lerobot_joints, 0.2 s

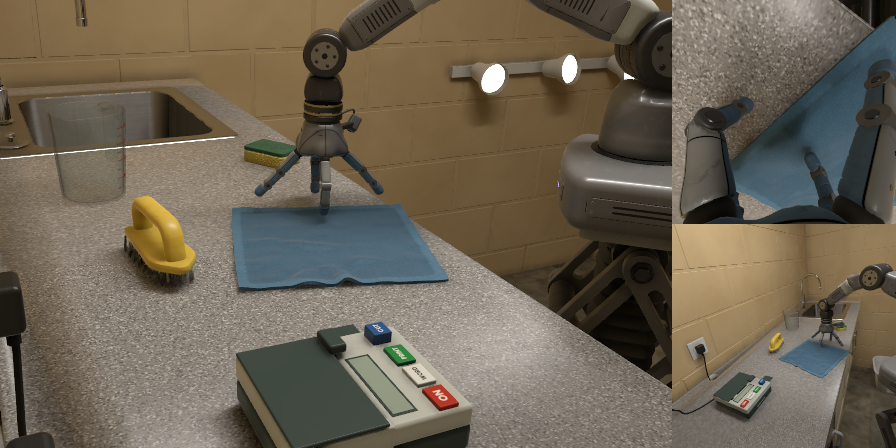R joints -17 59 67 -1 53 -100, 501 139 27, 1 0 -100, -46 89 0, 82, tips 0 -51 124, 96 0 108, 0 44 123, -96 0 109. Torso joints 319. Camera 145 1172 428, 28 -88 -38, -95 -32 4
{"j1.pos": -17.1, "j2.pos": 59.2, "j3.pos": 67.2, "j4.pos": -0.5, "j5.pos": 52.7, "j6.pos": -100.2, "grip.pos": 65, "thumb_x.pos": 0.0, "thumb_y.pos": -50.8, "thumb_z.pos": 123.5, "index_x.pos": 96.0, "index_y.pos": 0.0, "index_z.pos": 108.4, "middle_x.pos": 0.0, "middle_y.pos": 44.3, "middle_z.pos": 123.4, "ring_x.pos": -95.7, "ring_y.pos": 0.0, "ring_z.pos": 109.1, "t1.pos": 319.3}

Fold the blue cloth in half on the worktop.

{"j1.pos": -17.2, "j2.pos": 60.1, "j3.pos": 66.9, "j4.pos": -0.6, "j5.pos": 52.1, "j6.pos": -100.4, "grip.pos": 51, "thumb_x.pos": 0.0, "thumb_y.pos": -42.8, "thumb_z.pos": 123.5, "index_x.pos": 96.3, "index_y.pos": 0.0, "index_z.pos": 108.2, "middle_x.pos": 0.0, "middle_y.pos": 32.3, "middle_z.pos": 123.5, "ring_x.pos": -96.2, "ring_y.pos": 0.0, "ring_z.pos": 108.9, "t1.pos": 319.3}
